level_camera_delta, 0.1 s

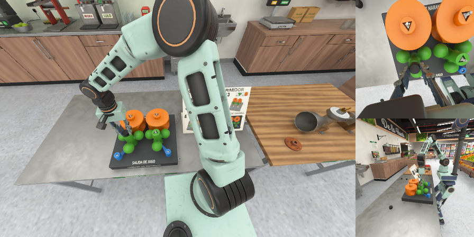R -275 530 321, -1 100 -1, 98 1 18, 33. Base. Camera 672, 0 80 61, 100 0 0

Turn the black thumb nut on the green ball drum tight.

R499500500500556501467
